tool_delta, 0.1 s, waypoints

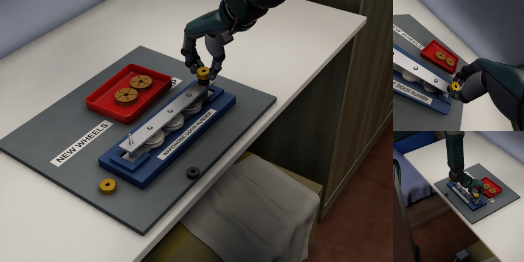R -4 544 810, -2 100 3, -72 -4 70, 21, tips 15 30 124, 24 66 125, 6 66 125. Base. Camera 639, -2 65 76, 100 3 0

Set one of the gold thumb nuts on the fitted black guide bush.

R500500501500500500509t500495500i500504500m500505500 B501500500
